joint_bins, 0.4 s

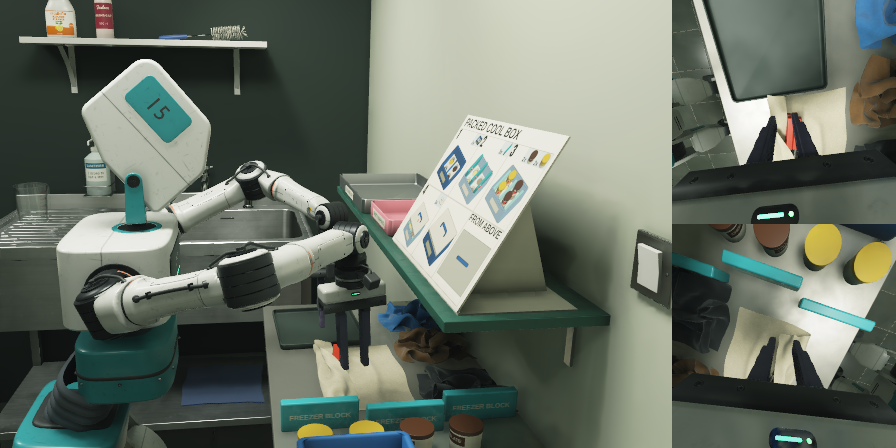R joints 113 35 -105 90 -74 87 -46, 508 -179 97, 6 -1 -100, -99 -15 -6, 31. L joints 117 15 -112 81 -62 81 -30, 493 57 87, 0 0 -100, 100 2 0, 28. Torso joints 252. Base. Camera 280 -1344 673, 15 96 -24, 99 -15 1

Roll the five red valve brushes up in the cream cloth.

127 135 131 140 115 121 91 68 128 126 126 141 126 119 152 62 128 128 128 128
